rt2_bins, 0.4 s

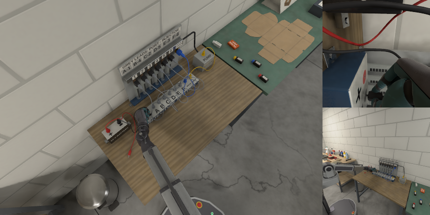R 842 -109 844, 35 -73 -59, 94 28 21, 0, tips 8 42 120, 16 63 122, 7 32 70, -8 29 64, -17 31 57. Base. Camera 362 40 1949, 38 -20 -90, -50 -87 -2

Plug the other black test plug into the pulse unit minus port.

0 128 128 126 128 128 128 255 128 128 128 128 128 128 128 128 128 128 128 128 128 128 128 128 128 128
